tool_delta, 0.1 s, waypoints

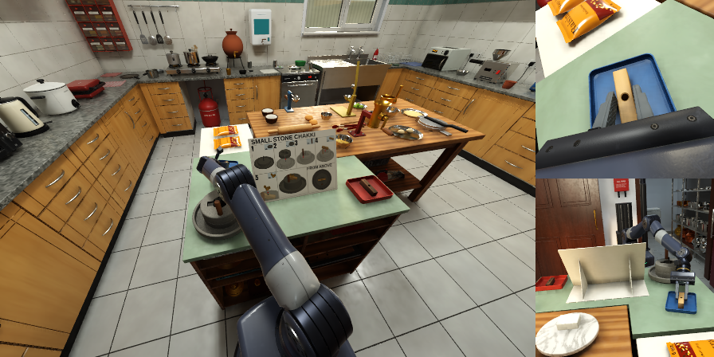R -247 624 788, 9 64 77, 99 0 -12, 28. Base. Head -20 42. Camera 656, 0 67 74, 100 0 0

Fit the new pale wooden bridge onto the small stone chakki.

R501500500501500501472 B500500500 E501500
